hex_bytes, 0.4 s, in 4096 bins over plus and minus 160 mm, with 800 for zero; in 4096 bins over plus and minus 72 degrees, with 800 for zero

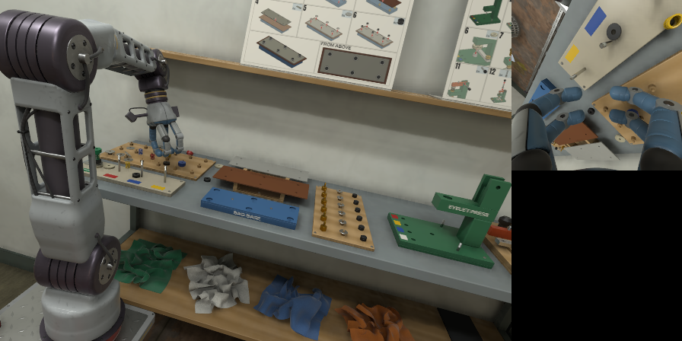R -201 316 827, 32 93 -20, -52 35 78, 35, tips 18 -26 131, 18 25 131, -18 25 130, -18 -25 130. Base. Camera 379, 6 36 93, 99 -15 0

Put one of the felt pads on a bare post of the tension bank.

93E8C87878527CA54DB8D800800800800800800800800800800800800800800800
